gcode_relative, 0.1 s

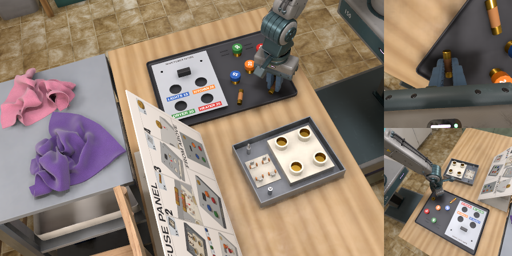R 514 101 29, 0 0 -100, 63 -78 0, 13. Camera 906 787 999, -11 -55 -83, -93 34 -11

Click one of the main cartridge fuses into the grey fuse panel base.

G91 G1 X2.9 Y4.1 Z16.1 A0.0 B0.0 C2.0 S0.0
